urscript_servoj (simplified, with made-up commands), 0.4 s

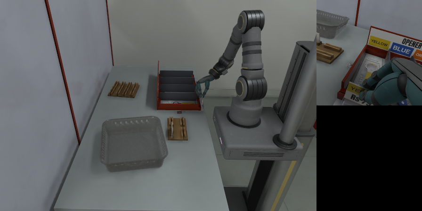R joints 79 18 -4 132 53 63 -104, 222 -204 65, 9 51 -86, 99 -14 2, 0, tips 11 33 104, 20 43 106, 5 45 105. Torso joints 569. Base. Camera 432 897 731, 1 -83 -55, -100 -2 0
servoj([1.3763, 0.3124, -0.0644, 2.3022, 0.9330, 1.1046, -1.8148])
rq_move(255)
set_thumb([0.011, 0.033, 0.104])
set_index([0.020, 0.043, 0.106])
set_middle([0.005, 0.045, 0.105])
set_torso([0.569])
set_base([0.000, 0.000, 0.0000])

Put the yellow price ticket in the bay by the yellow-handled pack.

servoj([1.3778, 0.3452, -0.0647, 2.3048, 0.9588, 1.0664, -1.8372])
rq_move(254)
set_thumb([0.013, 0.041, 0.101])
set_index([0.020, 0.043, 0.105])
set_middle([0.005, 0.042, 0.104])
